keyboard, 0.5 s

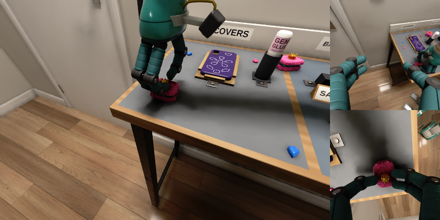R 0 164 241, -1 100 0, -55 0 -83, 24, tips 0 -21 130, 12 20 131, -12 20 130. L -235 -56 307, 51 64 58, 75 -1 -66, 75, tips 0 46 146, 12 -45 147, -12 -45 147. Base. Head -6 45. Camera 193, 0 70 71, 100 0 0

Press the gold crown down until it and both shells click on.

R> f1 x11 thumb 0 5 -1 index 0 -4 0 middle 0 -5 0
